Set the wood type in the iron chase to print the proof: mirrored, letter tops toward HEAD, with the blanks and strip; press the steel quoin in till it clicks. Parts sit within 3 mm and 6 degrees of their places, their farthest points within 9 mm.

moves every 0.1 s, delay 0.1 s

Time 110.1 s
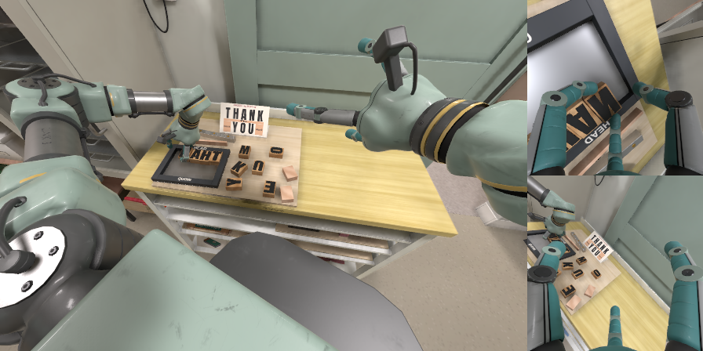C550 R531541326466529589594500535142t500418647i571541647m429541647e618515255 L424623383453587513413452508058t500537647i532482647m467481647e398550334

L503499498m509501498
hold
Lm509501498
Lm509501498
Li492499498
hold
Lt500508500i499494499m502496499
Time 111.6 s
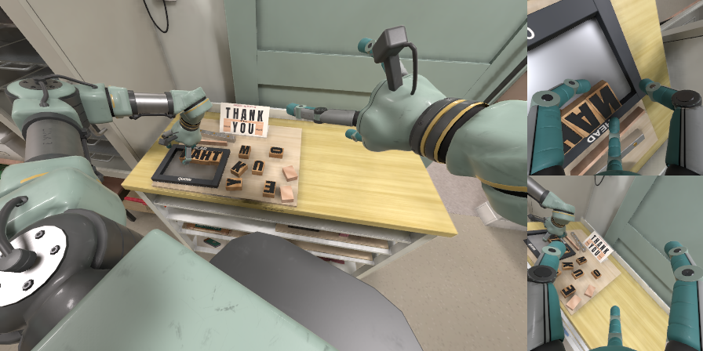C550 R531541326466529589594500535142t500418647i571541647m429541647e618515255 L424623383453587513413452507077t500546647i540476646m459476646e398550334

L500496499m500501500
L500491499
L500484499
L506477497500502500500
L517471494499506499500e505486503
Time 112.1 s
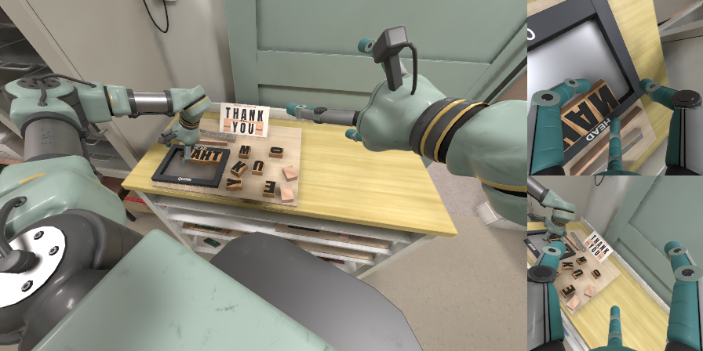C550 R531541326466529589594500535142t500418647i571541647m429541647e618515255 L424620383453587513413452507077t500546647i540476646m459477646e398549334

L532472489498510498500
L546478485497513498500
L556487482497515498500
L561493481496515498500
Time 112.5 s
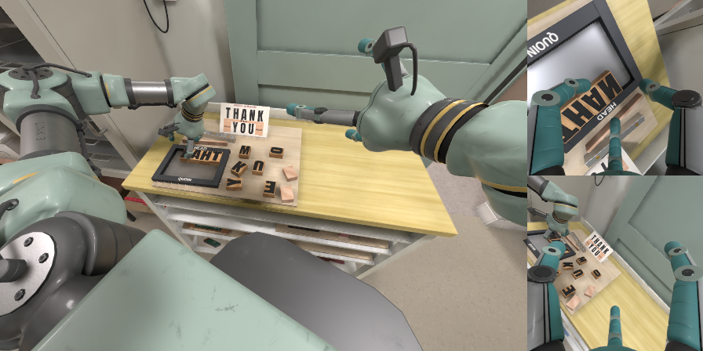C550 R531541326466529589594500535142t500418647i571541647m429541647e618516255 L435612380457589516413454518077t500546647i540477646m459477646e402544337

L562497480496515498500
L562498480496515498500
L562499480496515498500
L561500481497515498500
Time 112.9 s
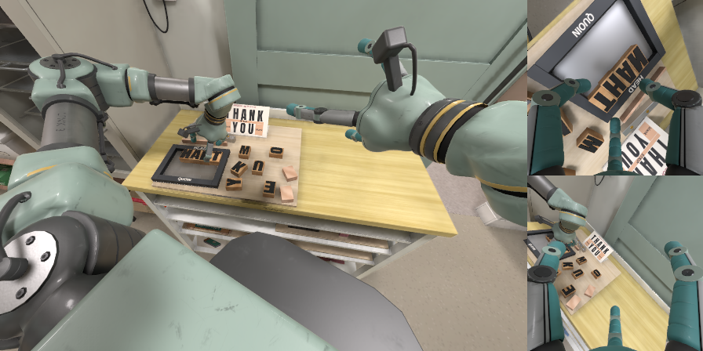C550 R531542326466529589594500535142t500418647i571541647m429541647e618515255 L456611374462590520417457536077t500546647i540477646m459477646e414543344

L555502483497513498500e540497517
L545505485497511498500e537501514
L531505489498508499500
L517503493
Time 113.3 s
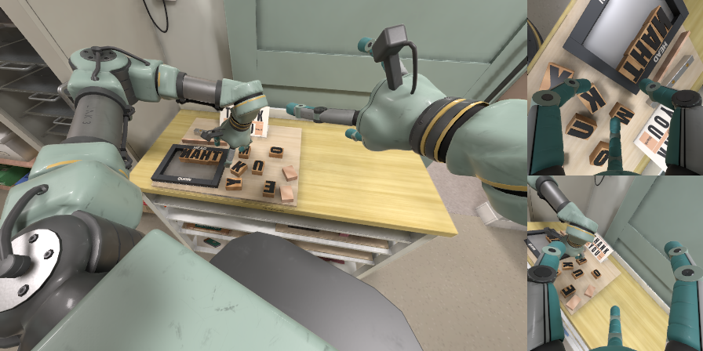C550 R531541326466529589594500535142t500418647i571541647m429541647e617515255 L474612368466592522423460549077t500546647i540477646m459477646e426542349

hold
hold
hold
hold
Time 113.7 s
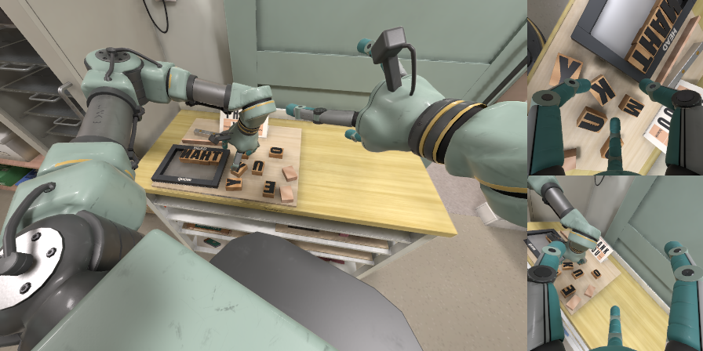C550 R531542326466529589594500535142t500418647i571541647m429541647e618515255 L477614367467592522424460551077t500546647i540477646m459477646e428543349

L497510502t500497500i497502500m503502500
L495522504t500490498i488507498m512507498
L494531504499500500500t500496500i495503500m505503500
L496529502t500502501i502499501m499499501
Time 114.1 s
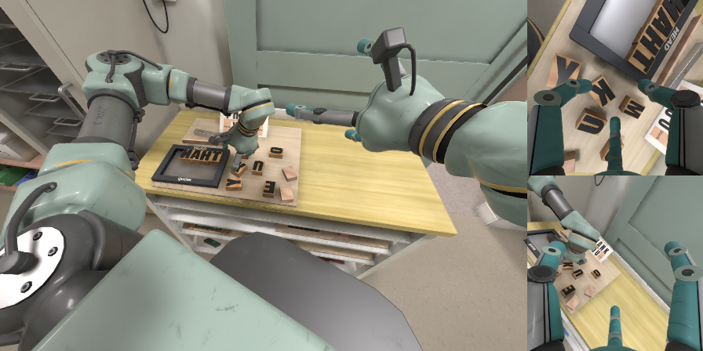C550 R531542326466529589594500535142t500418647i571541647m429541647e617515256 L476618368467592522424460551063t500540646i534480645m466480646e427547350

L498519500t500504501m495497501
hold
hold
hold
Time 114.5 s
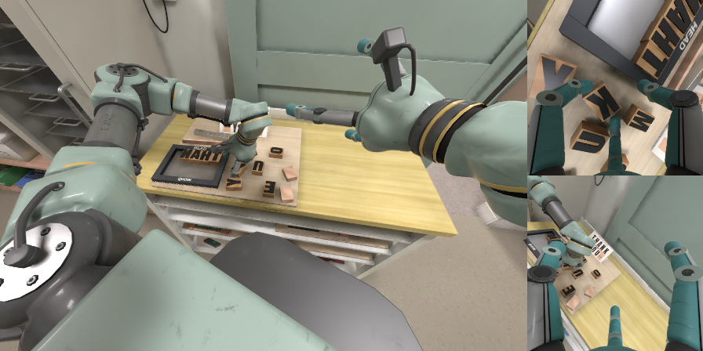C550 R531542326466529589594500535142t500418647i571541647m429541647e618515255 L475625369467592521424461552072t500544647i538478647m462478647e427550349

Lt500496500i496502500m504502500
Lt500495500i495503500
Lt500495500m504503500
Lt500499500i498501500m501501500
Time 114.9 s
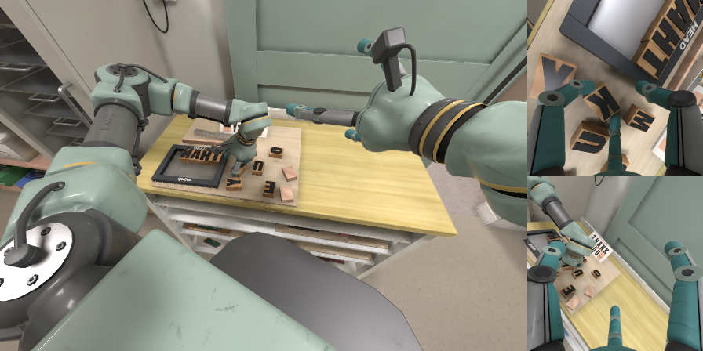C550 R531542326466529589594500535142t500418647i571541647m429541647e618515255 L475625369467592521424461552063t500539647i534480647m465480647e427550349

Lt500492498i490506497m510506497
Lt500484496i481511494m519511494
L500496499t500481494i476514491m524513491
L500487499t500505502i500497501m501497501
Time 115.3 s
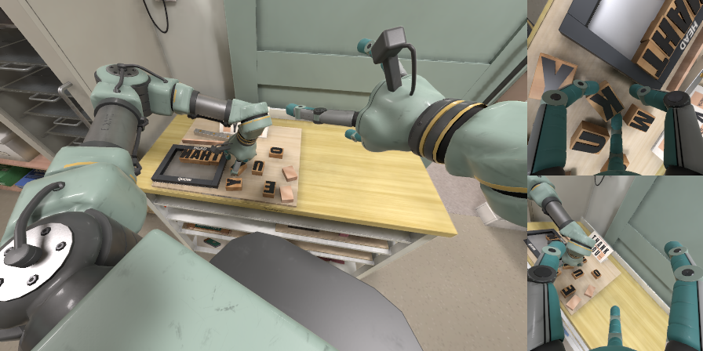C550 R531542326466529589594500535142t500418647i571541647m429541647e618515255 L475625369467592521424461552046t500524643i532488646m468488645e427550349

L500476499501501500500i501495501m499495501
L499470499501506500500i501494501m499494501
L498469500500512500500i499495500m501495501
L494475501500518500500i498496500m502496501
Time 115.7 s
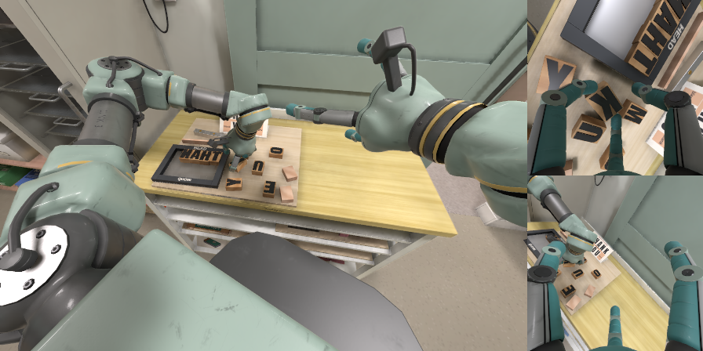C550 R531542326466529589594500535142t500418647i571541647m429541647e618515255 L475617369469592524427461556059t500536647i534482647m466482647e425545349

L490480503500521500500m503497500
L486486504500523500500i498499500
L483489506500524500500i497500500m503501500
L482492506500524500500m503502499
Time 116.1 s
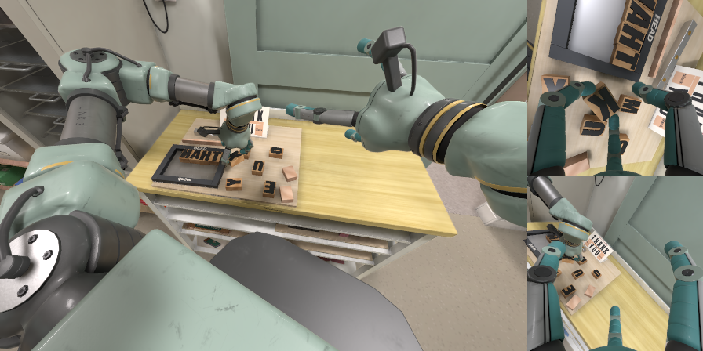C550 R531542326466529589594500535142t500418647i571541647m429541647e618515255 L471612371476592531443461573061t500536647i533479647m467478647e417542345

L482493506500524500500i497501499m504502499
L482495505500524500500i496502499m504502499
L482495505500523500500i496503499m504502499
L481496505500523500500m504502499
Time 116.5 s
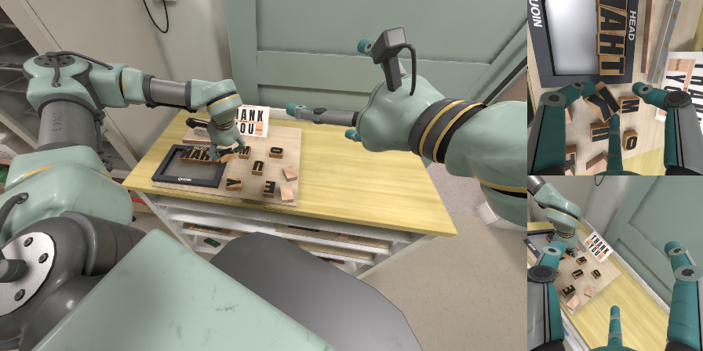C550 R531542326466529589594500535142t500418647i571541647m429541647e618516255 L465610374486592536466461586060t500536647i533480647m467480647e405543339

L481497505501523500500m504502499
L481497505501524500500i495502499
L482498505500524500500i495502499m505502499
L482498504500524500500
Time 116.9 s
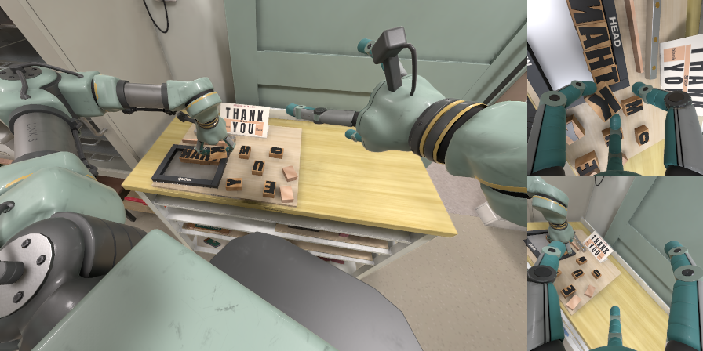C550 R531542326466529589594500535142t500418647i571541647m429541647e618516255 L459610376496592539491461592059t500536647i533481647m467481647e395545331

L482498505500524500500i495502499m505502499
L482498504501524500500m505502499
L482498505501524500500i494502499
L481498504501524501500m506501499
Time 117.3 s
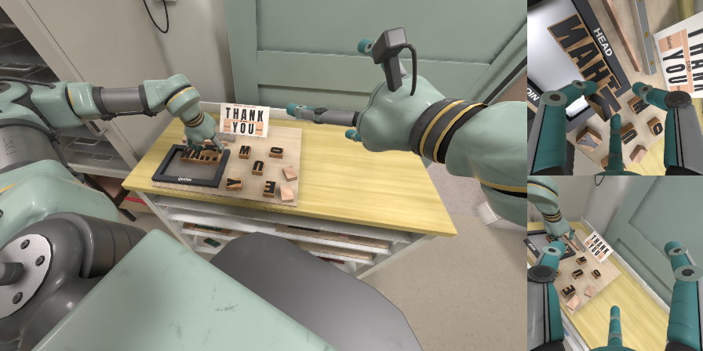C550 R531542326466529589594500535142t500418647i571541647m429541647e618516255 L453610378507592538516461591058t500536647i533482647m467482647e387548323

L481498504500524501500
L481498504500523500500i494501499
L482498504500523500500
L482498503500524500500m507501499
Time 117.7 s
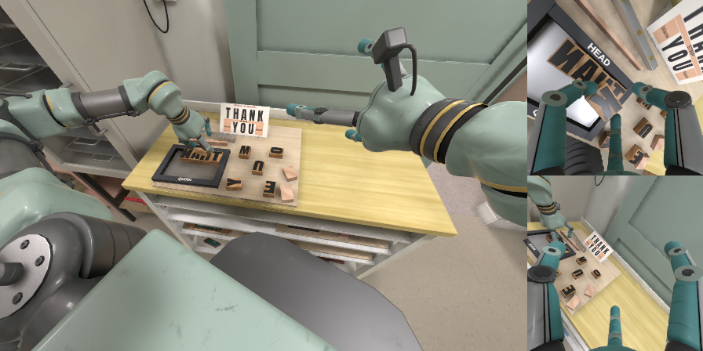C550 R531542326466529589594500535142t500418647i571541647m429541647e618516255 L447610380517592535540461583058t500536647i533482647m467482647e381551317

L481498503500524500500
L481499503500524500500i493500499
L481499503501524500500
L481498503501524500500
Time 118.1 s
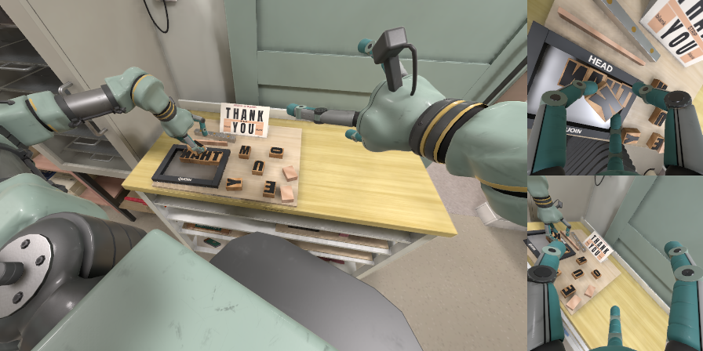C550 R531542326466529589594500535142t500418647i571541647m429541647e618516255 L441610381526592529562461568058t500536647i533482647m467482647e378552312

L481498503501524500500
L481498503500524500500i493501498m508500498
L481499503500524501500
L481500503500524501500
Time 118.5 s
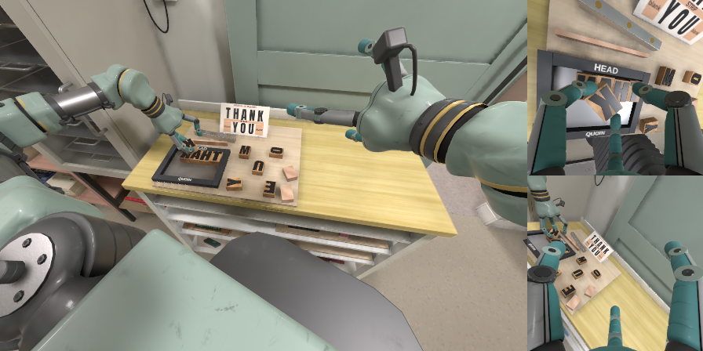C550 R531542326466529589594500535142t500418647i571541647m429541647e618516255 L435610382533592521578461549058t500536647i533481647m468482647e377553311

L481500503501524500500
L481501502501524500500i492501499
L481502502500524500500
L481504502500524501500
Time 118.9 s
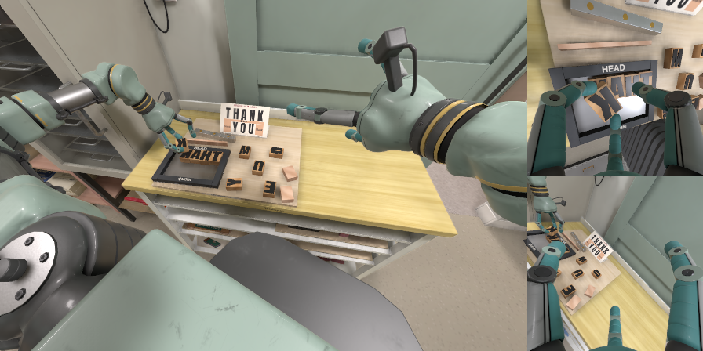C550 R531542326466529589594500535142t500418647i571541647m429541647e618516255 L428611383538592511588461525058t500536647i533481647m468481646e378552312

L482505502500524500500m508501499
L483508501501524500500i491502498
L485510501501523500500
L490511500501520501500
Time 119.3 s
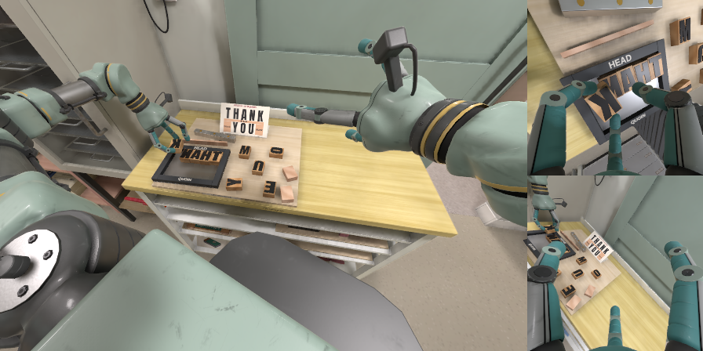C550 R531542326466529589594500535142t500418647i571541647m429541647e618516255 L422614384539592501592461500058t500536647i533481647m468481647e381552316

L494510499500516501500
L498506499500510501500
L499502498
Li491501498m509501498
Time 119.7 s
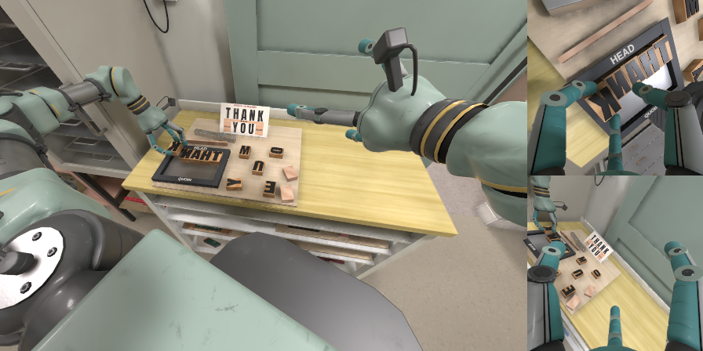C550 R531542326466529589594500535142t500418647i571541647m429541647e618516255 L421617384538592495591461487058t500536647i532482647m467481647e383552319

hold
Lm509502498
L500499499500500499500i490502498
L499503498500499497500
L498507498500499496500m510502498
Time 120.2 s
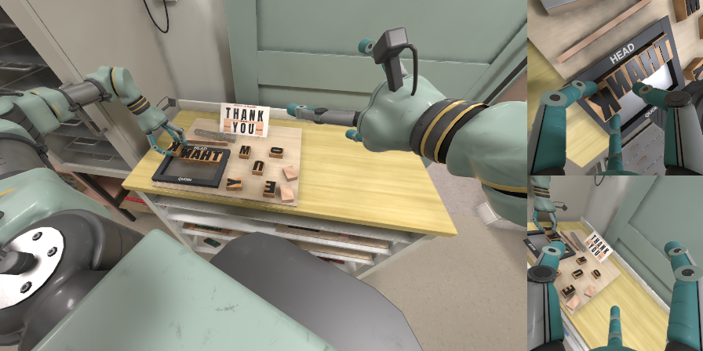C550 R531542326466529589594500535142t500418647i571541647m429541647e618516255 L421617384539592495591460486058t500536647i532482646m467481647e383552319

L498507497500498497500
L500505498500499498500
L503501498
L504499498
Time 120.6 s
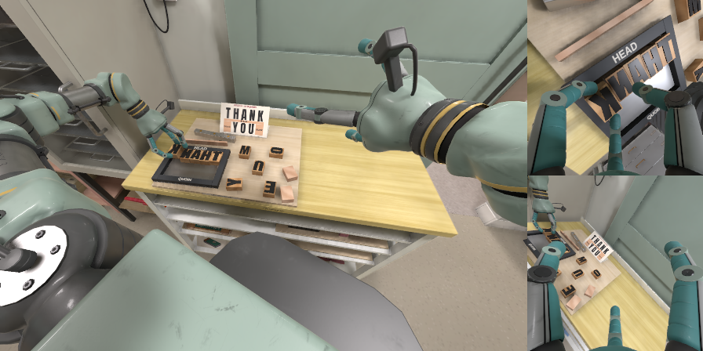C550 R531542326466529589594500535142t500418647i571541647m429541647e618516255 L420620384542590495590457488058t500536647i532482646m467481647e383552318

hold
L502499498
L500503498502500500500
L500506497504500499500m511502498
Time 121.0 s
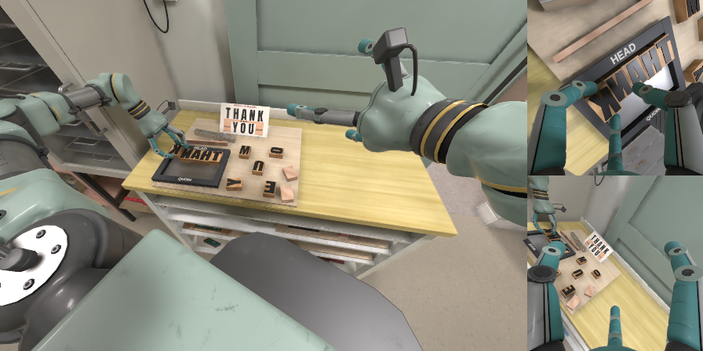C550 R531542326466529589594500535142t500418647i571541647m429541647e618516255 L421620384542591495590458488058t500536647i532482646m467481647e383552318

L499509496506500499500
L500508496507500499500
L500505496
hold
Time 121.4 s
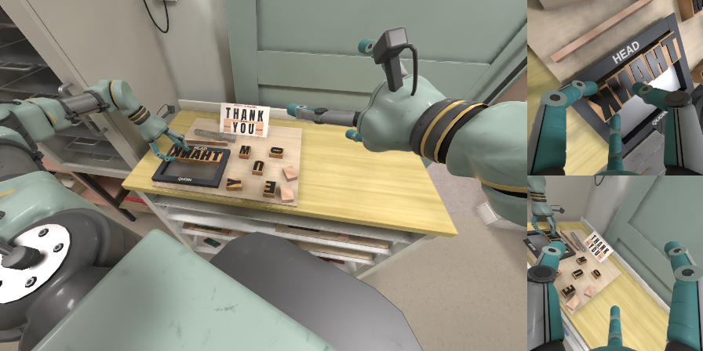C550 R531542326466529589594500535142t500418647i571541647m429541647e618516255 L421623383543590501589458485058t500536647i532482646m468482647e380553315

Li489501499
hold
Lm511502497
Li489502498
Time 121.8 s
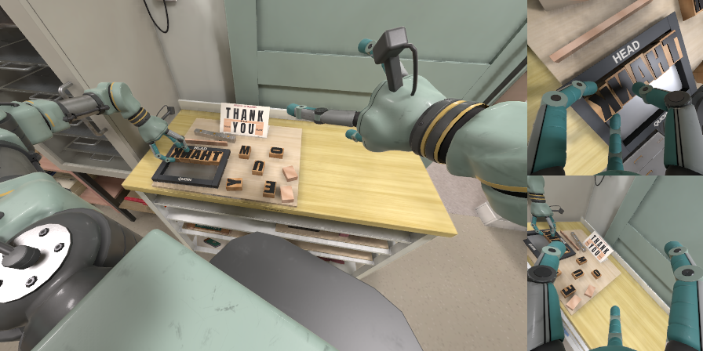C550 R531542326466529589594500535142t500418647i571541647m429541647e618516255 L421624383543590502589458485058t500536647i532481647m468482647e380553315

L500497499501500500500i489502497
L500492499
L501485499
L501480499
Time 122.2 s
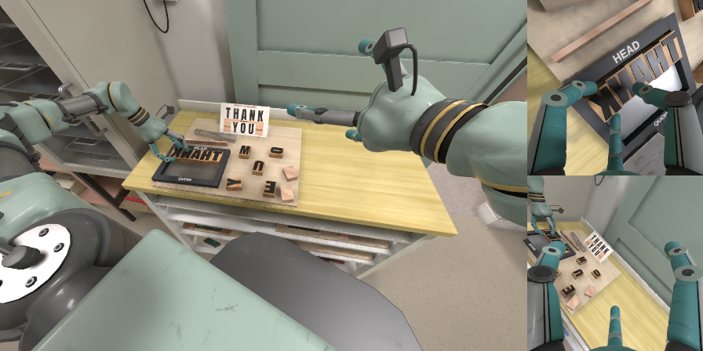C550 R531542326466529589594500535142t500418647i571541647m429541647e618516255 L421622383543590503589458484058t500536647i532481647m468482646e380553314

L501479498
L500484498
Li488503497
hold
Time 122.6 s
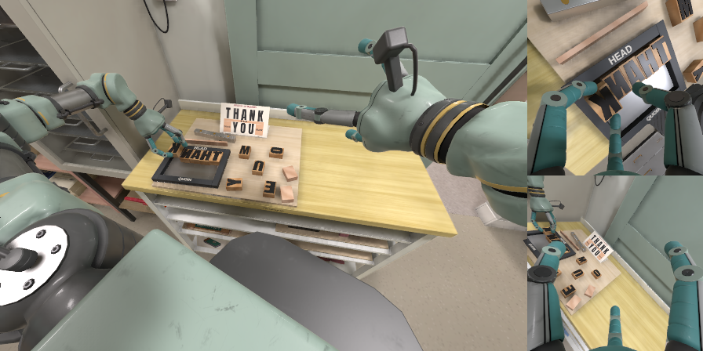C550 R531542326466529589594500535142t500418647i571541647m429541647e618516255 L421617383543590503589458484058t500536647i532481647m468482646e379553313

hold
hold
L499499502496500501500i488502497
L498501505492500502500m512501498
L499504505492500502500
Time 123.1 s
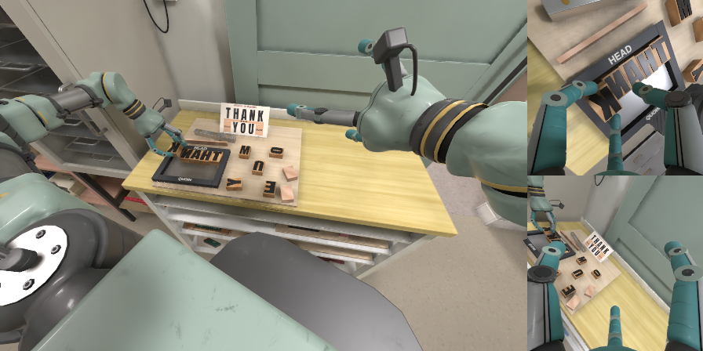C550 R531542326466529589594500535142t500418647i571541647m429541647e618516255 L420617383543590501589458485057t500536647i532482647m468482646e381552316

L500506502
L501506499
L502504498i488502497
L503501498
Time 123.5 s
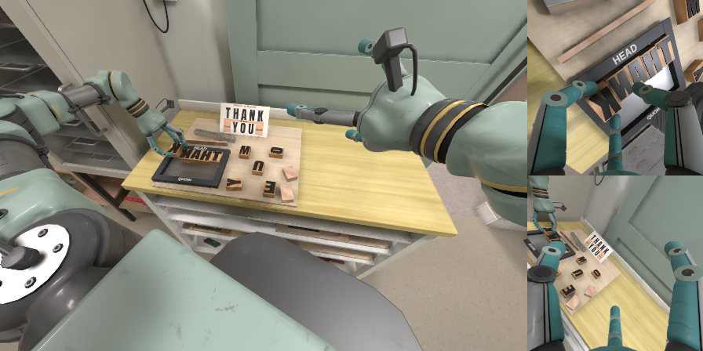C550 R531542326466529589594500535142t500418647i571541647m429541647e618516255 L420619384542591495590458488058t500536647i532482647m468481647e383552318

L504499498i488502496
hold
L502499498m513502497
L501503498502500500500
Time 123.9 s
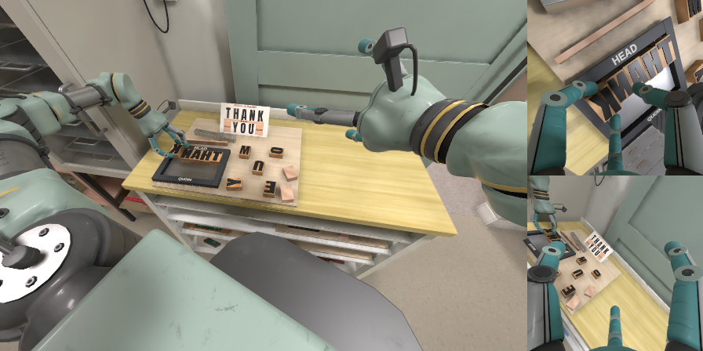C550 R531542326466529589594500535142t500418647i571541647m429541647e618516255 L421620384542591495590458488057t500536647i532482646m467481647e383552319

L500506497503500499500i489501498
L499509496505500499500
L499508496506500499500
L500505496m513502497
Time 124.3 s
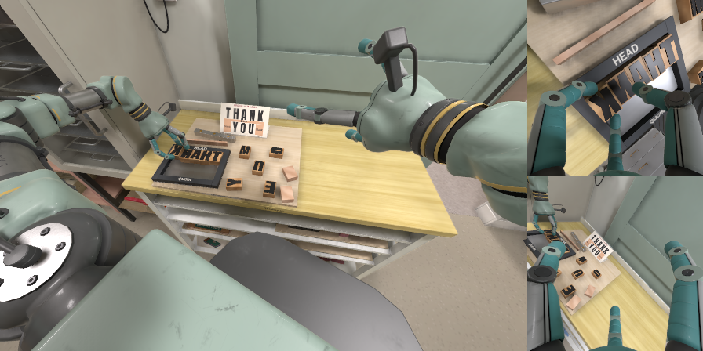C550 R531542326466529589594500535142t500418647i571541647m429541647e618516255 L421622384542591499590458486058t500536647i532482646m468481647e381553317

L500501498504500500500
hold
L500499499501500500500
Li488502498
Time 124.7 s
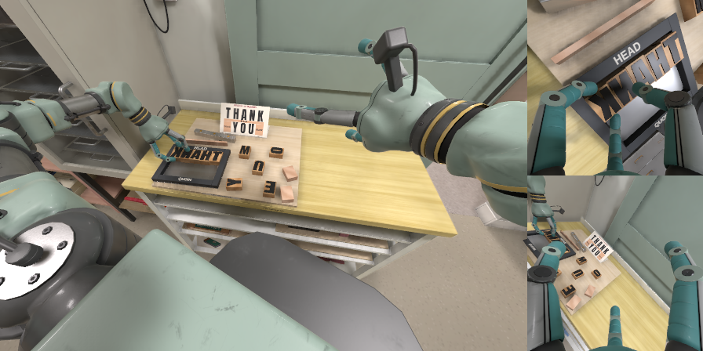C550 R531542326466529589594500535142t500418647i571541647m429541647e618516255 L421624384542591502590458484058t500536647i532482646m468481647e380553315

Lm514502497
hold
Lt500504499i491500498m510500497
Lt500511500i497496499m503496498
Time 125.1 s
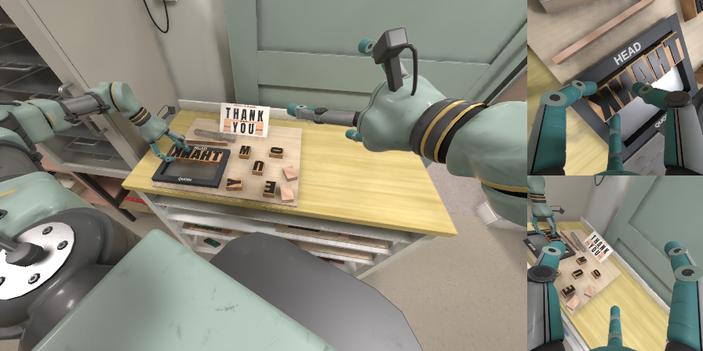C550 R531542326466529589594500535142t500418647i571541647m429541647e618516255 L421624384543590502589458484058t500536647i533481647m468482647e380553315

Li499495499m501495498
Lt500506500i499495499m500495499
Li501496500m499496500
Li502497500m498497500
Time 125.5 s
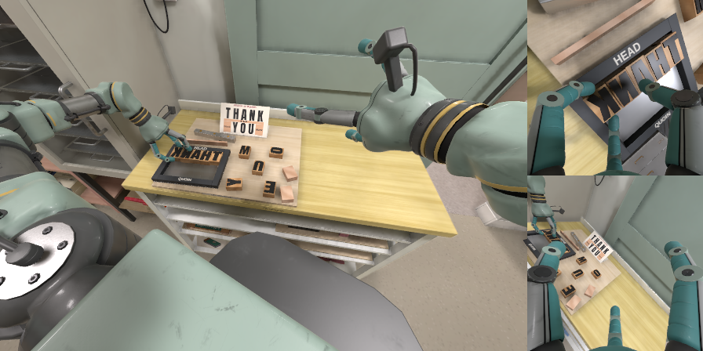C550 R531542326466529589594500535142t500418647i571541647m429541647e618516255 L421624384543590502589458484069t500546647i534478646m467477645e380553315

Li503497501m497498501
Li504497501m495499501
Li505497501m495501501
Li505497500m496501500
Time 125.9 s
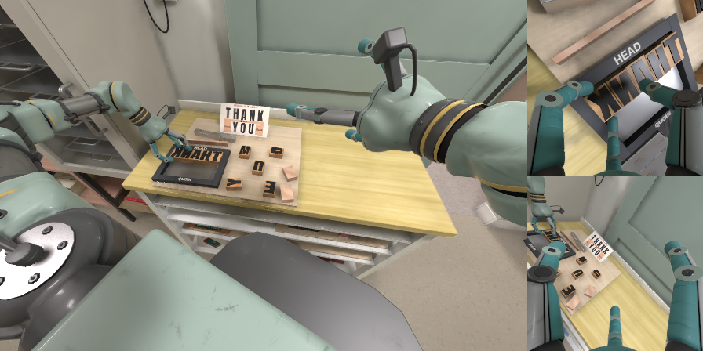C550 R531542326466529589594500535142t500418647i571541647m429541647e618516255 L421624384543590502589458484073t500547647i535477646m463475646e380553315

Li506497500m497501500
hold
L501498499i505498501
L501497499
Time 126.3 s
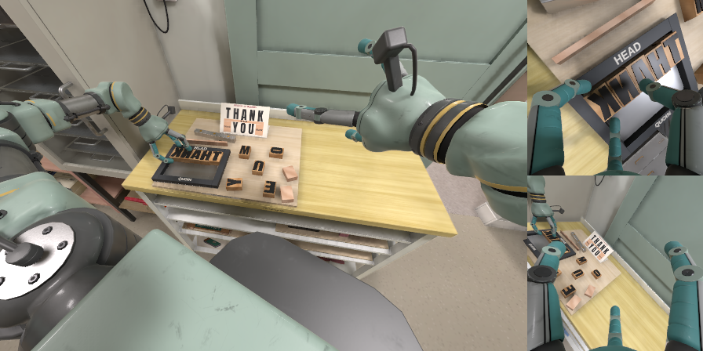C550 R531542326466529589594500535142t500418647i571541647m429541647e618516255 L421624384542590503590458484077t500547647i540476646m460477646e380553315

L501495499
L501490498
L500484498i500501500
L500481498i498502499
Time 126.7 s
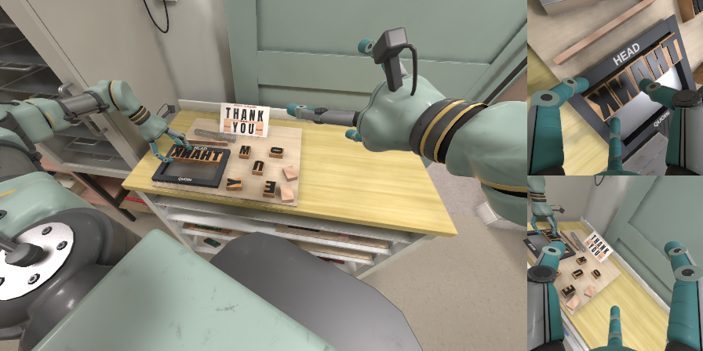C550 R531542326466529589594500535142t500418647i571541647m429541647e618516255 L421621384542591502590458484079t500547647i543475647m460477646e380553315

L501482499
L501488499i498501500
hold
hold
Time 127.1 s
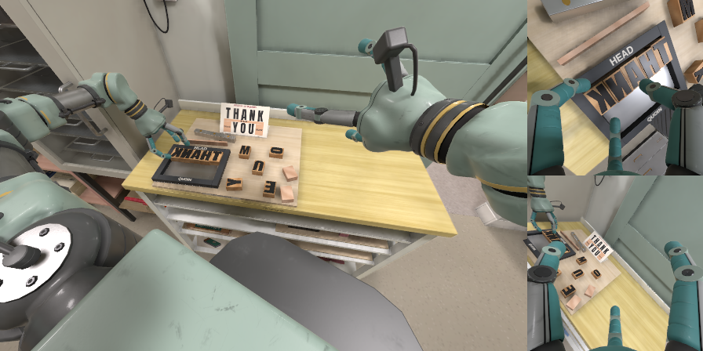C550 R531542326466529589594500535142t500418647i571541647m429541647e618516255 L421617384543590502590458484078t500546647i541476647m460477646e380552314

hold
hold
L502496500500496501500t500492500i493504500m507504500
L503495501500492502500t500488500i490506500m510506500
L505494504500486503500t500488500i490506500m510506500
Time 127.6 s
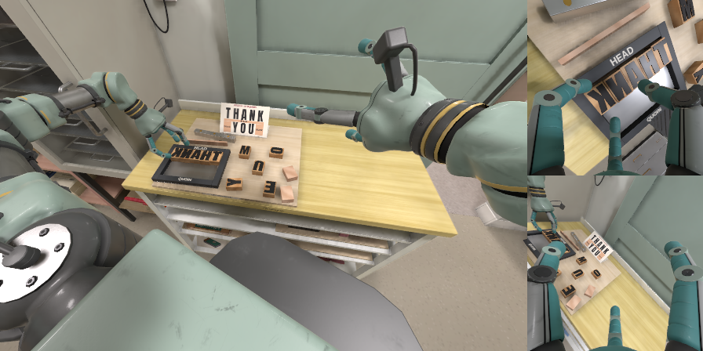C550 R531542326466529589594500535142t500418647i571541647m429541647e618516255 L421617384542591504590459487065t500540647i535479647m464479646e379552314

L506495507499482504500t500488500i489506500m510506500
L508496509499479504500t500488500i489506500m510506500
L509496510498478505500t500489500i489506500m510506500
L509497510498477505500t500495500i495503500m504502500
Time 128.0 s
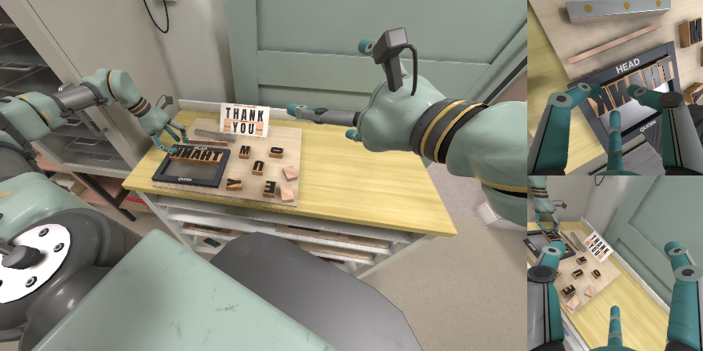C550 R531542326466529589594500535142t500418647i571541647m429541647e618516255 L423616387536593511593463509036t500525647i523486647m476486647e380552314

L509498510498477505500t500497500i496503500m504502500
L508499510498477505500t500497499i496503498m503502499
L509499509497477504500t500492497i490506495m510506496
L509498509497477504500t500498499i497502499m502501499
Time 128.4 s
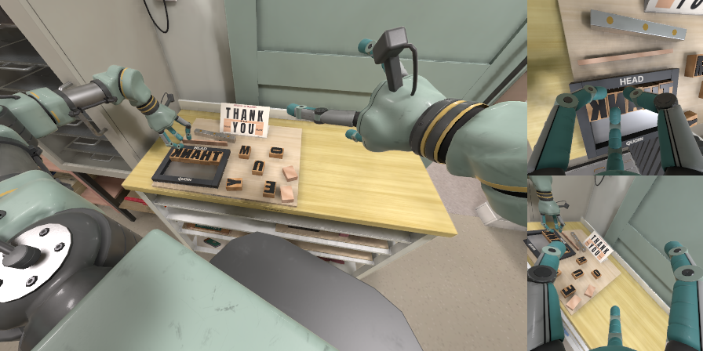C550 R531542326466529589594500535142t500418647i571541647m429541647e618516255 L426616391526595517589469534023t500519646i516491645m482490645e382552317

L509499509497477504500t500502501i502499501m499500501
L508499509497477504500i505497503
L509499509496477504500
Re500501501 L508499508496477503500e515495518
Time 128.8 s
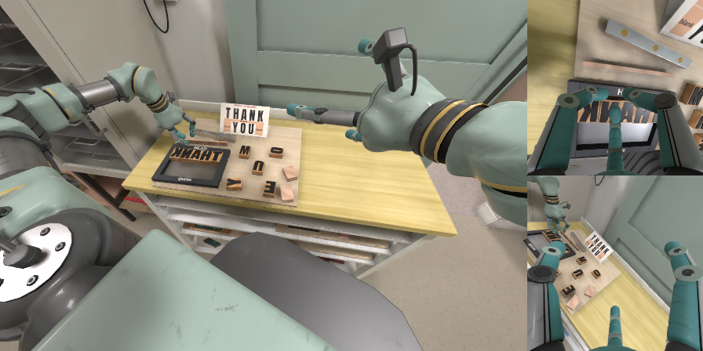C550 R531542326466529589594500535142t500418647i571541647m429541647e618516255 L428616395517597519578475558026t500521646i518490647m481490646e385551322

L509499508496477503500
L509499508496477503500
L509499508495477502500
L509499507495477502500
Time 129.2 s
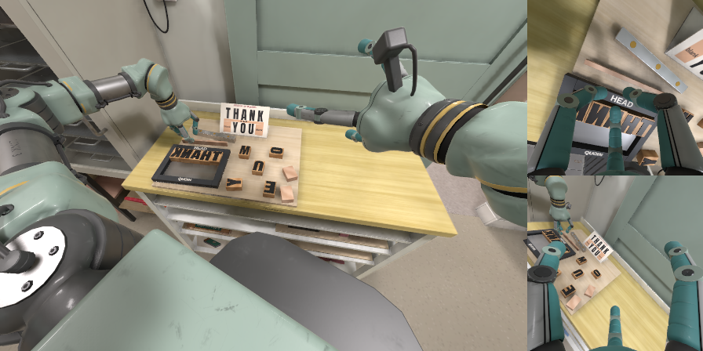C550 R531542326466529589594500535142t500418647i571541647m429541647e618516255 L431617398509598517560481578027t500521646i519489647m481490646e390550327

L509499507495477502500
L510499506495477502500
L511500507495477501500
L510501506495478500500
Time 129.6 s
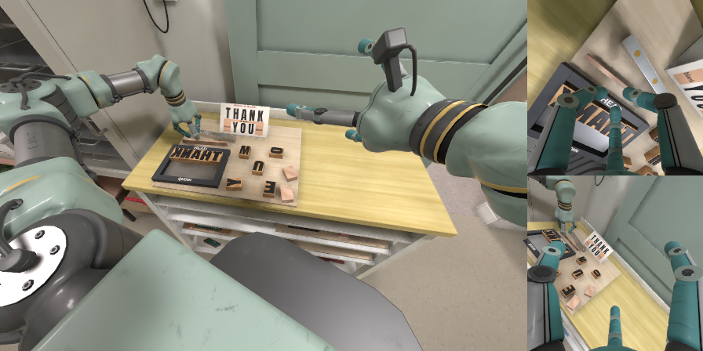C550 R531542326466529589594500535142t500418647i571541647m429541647e618516255 L434617401503599513537487592027t500521646i519489647m481490646e396549333

L510501506495478500500
L508502504496481500500
L506502503497485500500
L503502501498491500500
